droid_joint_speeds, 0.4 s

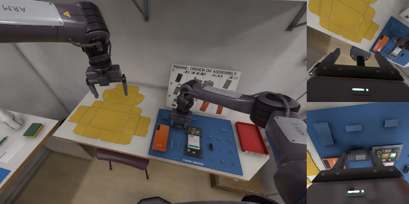R joints 72 37 -93 73 -72 -10 -34, 531 -222 39, 0 0 -100, -34 -94 0, 70. L joints 133 15 -131 88 -64 42 157, 536 112 338, 0 0 -100, 0 -100 0, 110. Torso joints 852. Base. Camera 137 -11 702, 67 -9 -74, -13 -99 0

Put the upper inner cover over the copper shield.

[-0.01, 0.48, 0.03, 0.38, -0.01, 0.00, -0.10, 0.38, 0.00, 0.00, 0.00, 0.00, 0.00, 0.00, 0.00, 0.00, 0.000, 0.000, 0.000, 0.000]
